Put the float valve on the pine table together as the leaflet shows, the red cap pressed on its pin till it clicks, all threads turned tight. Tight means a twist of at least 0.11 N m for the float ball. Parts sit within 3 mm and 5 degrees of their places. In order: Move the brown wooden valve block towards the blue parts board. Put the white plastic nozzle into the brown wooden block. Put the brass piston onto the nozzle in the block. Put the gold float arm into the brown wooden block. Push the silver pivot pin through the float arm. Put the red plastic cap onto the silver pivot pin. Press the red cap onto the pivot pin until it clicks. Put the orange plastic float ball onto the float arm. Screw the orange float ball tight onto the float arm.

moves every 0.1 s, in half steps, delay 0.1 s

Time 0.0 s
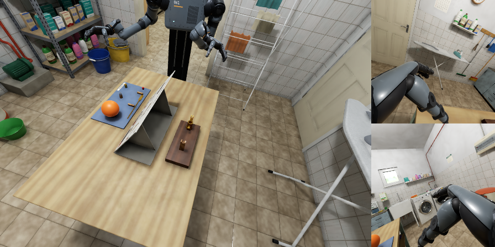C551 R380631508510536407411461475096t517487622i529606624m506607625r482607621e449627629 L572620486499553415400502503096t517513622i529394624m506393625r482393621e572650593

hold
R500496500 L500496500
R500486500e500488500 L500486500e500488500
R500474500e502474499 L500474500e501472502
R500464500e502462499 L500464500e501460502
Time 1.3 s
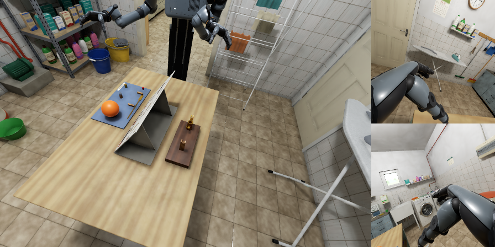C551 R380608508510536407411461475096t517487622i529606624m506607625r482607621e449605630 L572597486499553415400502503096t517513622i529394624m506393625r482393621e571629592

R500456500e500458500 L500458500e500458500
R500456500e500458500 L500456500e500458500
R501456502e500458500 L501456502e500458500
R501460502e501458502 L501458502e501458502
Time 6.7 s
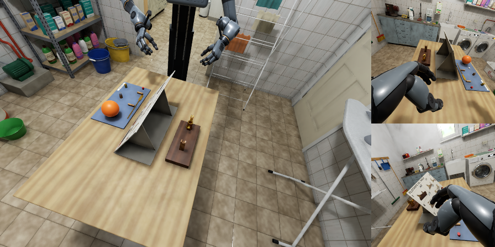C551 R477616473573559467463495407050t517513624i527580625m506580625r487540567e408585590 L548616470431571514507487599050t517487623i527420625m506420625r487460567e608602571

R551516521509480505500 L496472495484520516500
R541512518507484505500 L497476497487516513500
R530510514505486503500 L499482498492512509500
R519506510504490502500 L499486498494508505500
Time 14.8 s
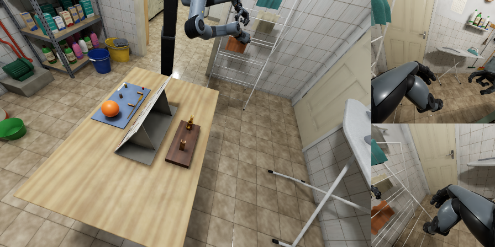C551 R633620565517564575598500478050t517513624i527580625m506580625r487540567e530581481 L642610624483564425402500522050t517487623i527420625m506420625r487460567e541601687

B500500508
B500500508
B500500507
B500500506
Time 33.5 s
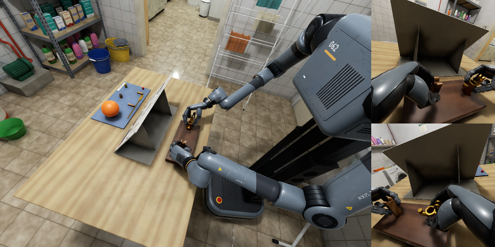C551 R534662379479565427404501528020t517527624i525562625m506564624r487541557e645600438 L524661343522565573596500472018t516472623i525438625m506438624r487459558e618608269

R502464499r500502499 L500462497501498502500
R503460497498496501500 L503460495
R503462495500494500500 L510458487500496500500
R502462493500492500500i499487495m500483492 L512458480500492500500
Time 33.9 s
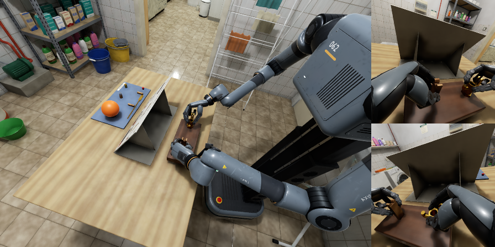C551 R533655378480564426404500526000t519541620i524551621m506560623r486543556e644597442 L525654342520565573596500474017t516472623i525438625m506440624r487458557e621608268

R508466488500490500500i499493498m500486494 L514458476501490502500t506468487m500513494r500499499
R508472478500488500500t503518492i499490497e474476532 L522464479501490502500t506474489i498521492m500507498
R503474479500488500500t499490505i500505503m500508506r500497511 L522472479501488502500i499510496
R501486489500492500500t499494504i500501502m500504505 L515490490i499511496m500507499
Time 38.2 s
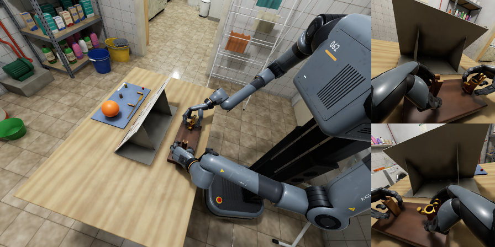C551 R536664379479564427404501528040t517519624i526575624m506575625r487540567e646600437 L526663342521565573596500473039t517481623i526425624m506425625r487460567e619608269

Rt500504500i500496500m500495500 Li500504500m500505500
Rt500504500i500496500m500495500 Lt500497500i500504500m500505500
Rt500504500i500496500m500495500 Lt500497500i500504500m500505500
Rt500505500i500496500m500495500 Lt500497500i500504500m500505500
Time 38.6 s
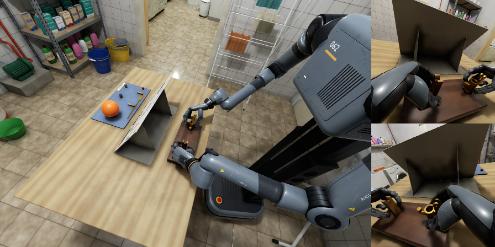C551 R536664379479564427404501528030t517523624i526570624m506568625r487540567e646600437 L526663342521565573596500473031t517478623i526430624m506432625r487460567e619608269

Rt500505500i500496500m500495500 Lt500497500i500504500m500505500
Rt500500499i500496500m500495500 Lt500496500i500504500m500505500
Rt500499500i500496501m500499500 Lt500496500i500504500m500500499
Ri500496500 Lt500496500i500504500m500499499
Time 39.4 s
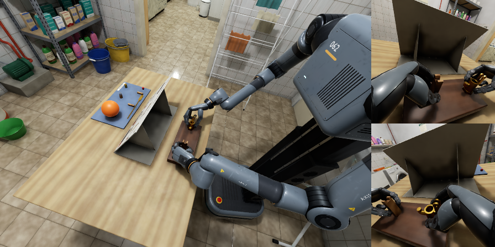C551 R536664379479564427404501528024t517523624i525563626m506565625r487540567e646600437 L526663342521565573596500473020t517471623i525435624m506435624r487460566e619608269

Rt503532488i499485493m500485493 Lt503470488i499517495m500516493r500500497
Rt503534487i499483493m500484493r500500497 Lt503469487m500516493r500500497
Rt503533488i499483493r500500497 Lr500500497
Rr500500497 Li499516494r500500497
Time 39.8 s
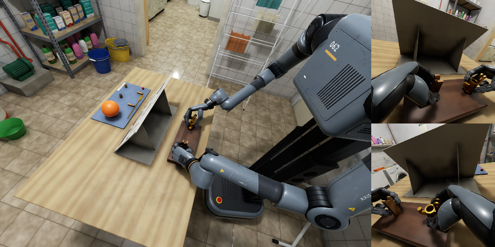C551 R536664379479565427404501528020t517526623i525562624m506563624r487540563e646601437 L526663342521565573596500473018t516470623i525436624m506436624r487460562e619608269

Rr500500497 Lt504470488m500517493r500500497
Rr500500497
Lr500499497
R501498502r500501497 L500498500
R501496502 L500494500
R501492502 L500492500r500499499
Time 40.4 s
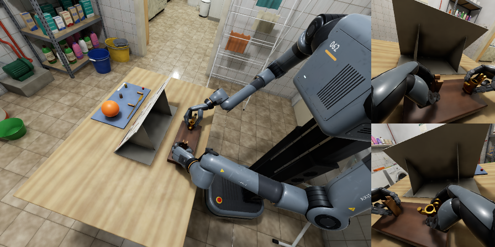C551 R536664379479565427404501528020t517526623i525562624m506563624r487541558e646601437 L526663342521565573596500473018t516470623i525436624m506436625r487459558e619608269

R501488502r500501499 L500488500
R501486502 L500484500
R501484502 L500482500
R503484500 L502484499
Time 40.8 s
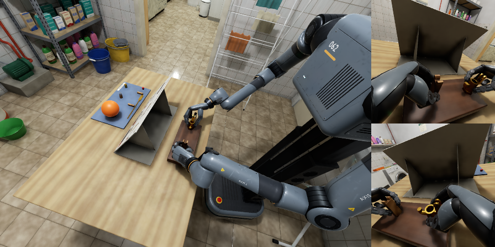C551 R536663379479565427404501528020t516526623i525562624m506563624r487542557e646600438 L526662343521565573596500473018t516471623i525436624m506436625r487458557e620608269

R502484499 L502486499
R501484502 L500482497
R501488502 L500484497
hold
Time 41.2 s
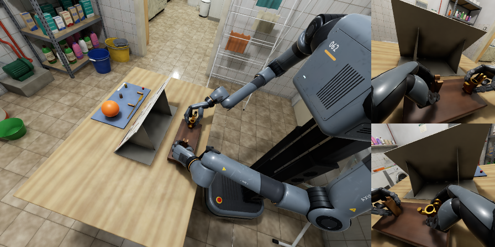C551 R535661379479565427404501528020t516526623i525562624m506563624r487542557e647599439 L526660343521565573596500473018t516471623i525436624m506436625r487458557e620608268

R503494500 L502494496
hold
hold
hold
hold
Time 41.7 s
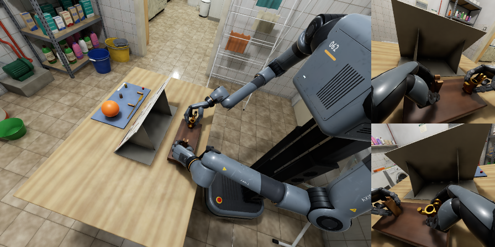C551 R535661379479565427404501528020t516526623i525562624m506563624r487542557e647599439 L526660342521565573596500473018t516471623i525436624m506436625r487458557e620608268

hold
R504492502 L502490499
R503488500 L502484499
R503482500500498500500 L502480496
R503478500 L503476495
R503474497498496501500 L505474493500498500500t506470487m500517492r500499499
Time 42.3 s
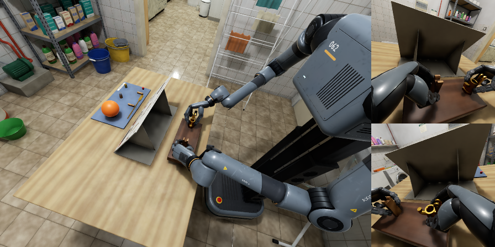C551 R535658379480565427404501528020t516526623i525562624m506563624r487542557e646598441 L526657342521565573596500473018t516471623i525436624m506436625r487458557e621608267

R505470496 L506470492
R503466495500494500500 L510466490501496502500
R504464492500494500500 L511462485501494502500
R503462487498492501500 L514460483500494500500
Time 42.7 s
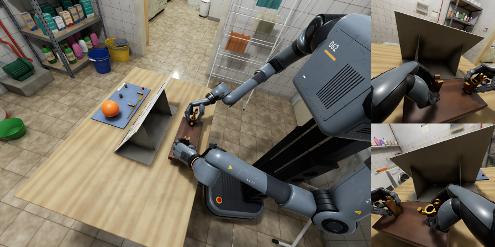C551 R536653377482565426403501525020t516526623i525562624m506563624r487542557e645595445 L527652341518565574597501476018t517471623i525437624m506437624r486457556e625608266

R504460486500490500500 L513458481500492500500
R503458485500488500500 L516458479500490500500
R503458482500488503500e470470533 L519458476500490500500
R505458481500488503500e469470531 L521456475500490500500
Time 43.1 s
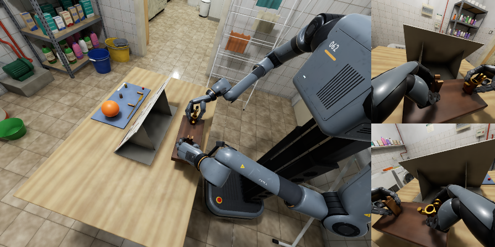C551 R536645374487564425402501518020t516526623i525562624m506563624r487542557e640590451 L530644336513565575598501483018t517471623i525437624m506437624r486457556e633608265

R503456479500486500500e464468529 L521456475502488499500
R502456480500486500500t505533487i499484494r500501499e465468526 L519458476503488500500
R503460482500488500500e467470522 L518462480501490502500
R503464485498490501500e470472520 L516464482500492500500
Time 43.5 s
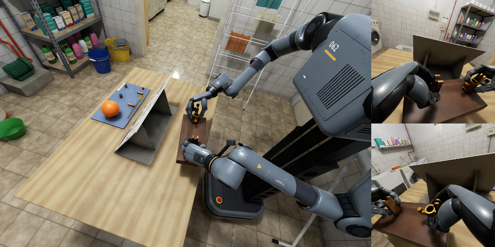C551 R536636369494565424400501509020t517526623i525562624m506563624r486542557e633584456 L534636331506565576600501492018t517471623i525437624m506437624r486457556e642607265

R501466486498492501500e474474516 L514466486500494500500
R501470489500492500500 L511468488500494500500
R502472490500494500500 L510472490
R503476495500496500500 L508476494500498500500
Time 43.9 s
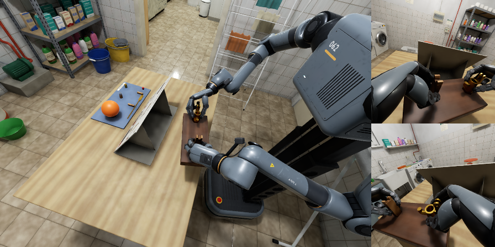C551 R536630366498565424400501503020t517526623i525562624m506563624r486543556e628579459 L536629328502565576600501497018t517471623i525437624m506437624r486457556e646606265

R505480496 L507478496500498500500
R503482497498498501500 L504482499
R503488500 L503488500
R503492500
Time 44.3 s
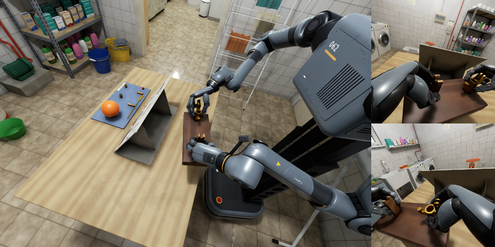C551 R536627365499564424400501502020t517526623i525562624m506563624r486543556e628578460 L536626328501565576600500498018t517471623i525437624m506437624r486457556e646606265

R502494499 L502494499
hold
hold
hold
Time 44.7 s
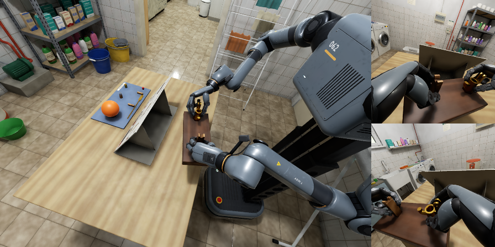C551 R536627365499564423400501502020t517526623i525562624m506563624r486543556e627578460 L536626327501565576600500498018t517471623i525437624m506437624r486457556e646606265

L503494500
R506496501
hold
R504494499
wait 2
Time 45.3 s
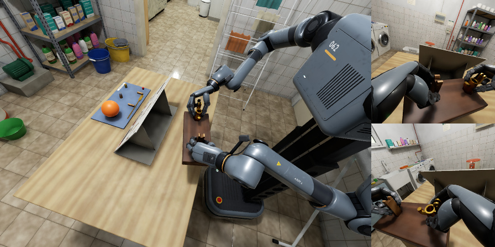C551 R537627365499564423400501502020t517526623i525562624m506563624r486543556e628578460 L536626328501565576600500498018t517471623i525437624m506437624r486457556e646606265

hold
B500500501
B500500506
B500500512
B500500520
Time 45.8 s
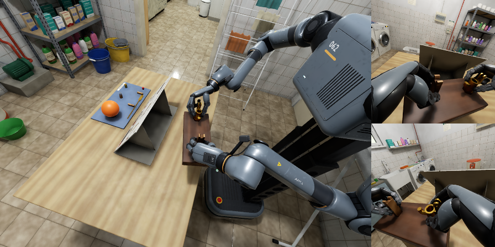C551 R536627364500564423400501501020t517526623i525562624m506563624r486543556e626578460 L537626326500565576600500499018t517471623i525437624m506437624r486457556e647606265

B500500526
R503496497 L503494497 B500500532
R503496497 B500500538
B500500543
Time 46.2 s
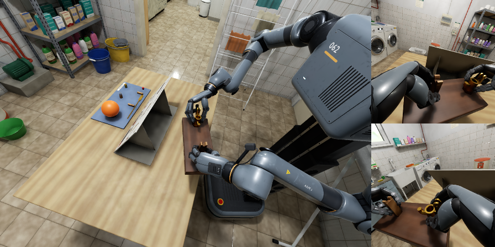C551 R535627353507564424400501491020t517526623i525562624m506563624r486543556e615578457 L539626315493565576600500509018t517471623i525437624m506437624r486457556e655606265

B500500548
L503496497 B500500553
R503496497500498500500 B500500558
L503494497501498502500 B500500563
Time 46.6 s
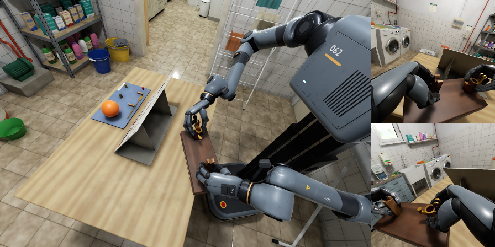C551 R535627334519564426403501475020t517526623i525562624m506563624r486543556e597578449 L544626297481565574597500524018t517471623i525437624m506437624r486457556e667606266

L503494500 B500500568
L503494500500500500500 B500500572
B500500574
B500500578
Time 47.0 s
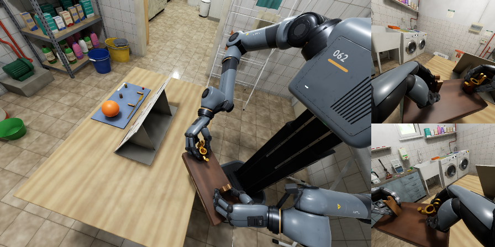C551 R539627309535564432411501455020t517526623i525562624m506563624r486543556e576578436 L556626276466565568589500545018t517471623i525437624m506437624r486457556e683606272

B500500581
B500500582
B500500583
B500500585
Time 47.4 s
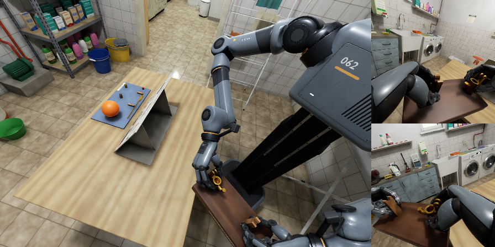C551 R550627283550564443424501435020t517526623i525562624m506563624r486543556e555578414 L576626254450565557576500565018t517471623i525437624m506437624r486457556e699606281

B500500586
B500500585
B500500585
B500500584
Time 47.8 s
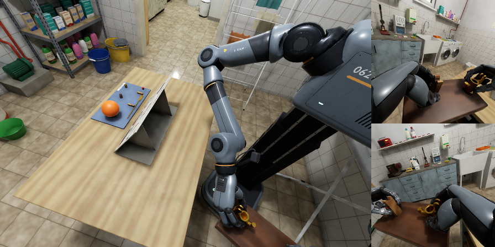C551 R569627259563564457444501417020t517526623i525562624m506563624r486543556e540578387 L601626238437565543556500583018t517471623i525437624m506437624r486457556e713606296

B500500583
Li499515495m500517491 B500500581
B500500579
B500500576
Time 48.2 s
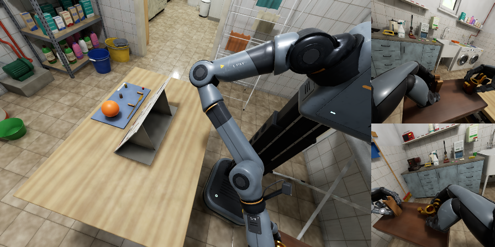C551 R592627241572564474466501406020t517526623i525562624m506563624r486543556e532578358 L628626229428565526534500594018t517471623i525437624m506437624r486457556e723606312

B500500572
B500500569
B500500564
B500500559
